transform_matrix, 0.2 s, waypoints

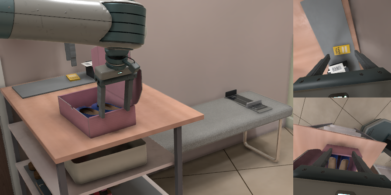R 578 16 827, -3 22 -98, -99 -15 0, 83. L 610 670 839, 0 0 -100, 6 100 0, 104. Base. Camera 178 -1142 1331, 38 85 -36, 90 -42 -5
right matrix: 0.142 -0.989 -0.031 0.578 -0.965 -0.146 0.218 0.016 -0.220 -0.002 -0.975 0.827; gripper: 0.083
left matrix: -0.998 0.059 -0.001 0.610 0.059 0.998 0.002 0.670 0.001 0.002 -1.000 0.839; gripper: 0.104
base: 0.000 0.000 0.000

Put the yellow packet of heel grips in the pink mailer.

right matrix: 0.142 -0.989 -0.030 0.577 -0.968 -0.145 0.205 0.016 -0.207 0.000 -0.978 0.820; gripper: 0.084
left matrix: -0.999 0.051 0.006 0.609 0.051 0.999 0.003 0.669 -0.006 0.004 -1.000 0.807
